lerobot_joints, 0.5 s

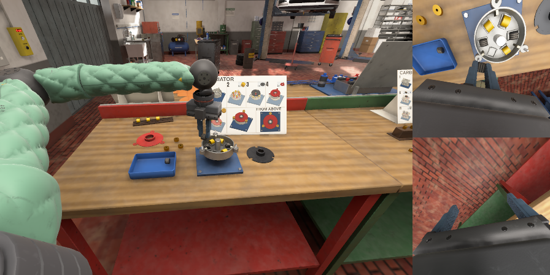R joints 114 78 -99 107 -81 102 -151, 661 -560 223, 0 0 -100, 0 100 0, 110. L joints 110 68 -101 123 -80 91 65, 625 342 158, 1 0 -100, 18 -98 0, 17. Torso joints 623. Head 31 32. Camera 138 43 503, 72 43 -54, 51 -86 -1
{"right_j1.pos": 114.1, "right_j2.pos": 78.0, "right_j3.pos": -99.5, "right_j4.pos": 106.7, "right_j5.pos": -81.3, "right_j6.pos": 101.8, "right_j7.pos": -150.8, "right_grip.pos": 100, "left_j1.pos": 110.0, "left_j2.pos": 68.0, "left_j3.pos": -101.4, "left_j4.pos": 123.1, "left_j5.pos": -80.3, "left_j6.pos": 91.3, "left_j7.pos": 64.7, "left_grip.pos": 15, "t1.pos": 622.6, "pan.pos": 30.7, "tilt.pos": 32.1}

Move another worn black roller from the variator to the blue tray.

{"right_j1.pos": 114.0, "right_j2.pos": 77.9, "right_j3.pos": -99.5, "right_j4.pos": 106.5, "right_j5.pos": -81.3, "right_j6.pos": 101.7, "right_j7.pos": -150.9, "right_grip.pos": 100, "left_j1.pos": 108.6, "left_j2.pos": 84.1, "left_j3.pos": -100.5, "left_j4.pos": 129.1, "left_j5.pos": -83.6, "left_j6.pos": 94.6, "left_j7.pos": 65.0, "left_grip.pos": 0, "t1.pos": 622.6, "pan.pos": 30.6, "tilt.pos": 32.1}
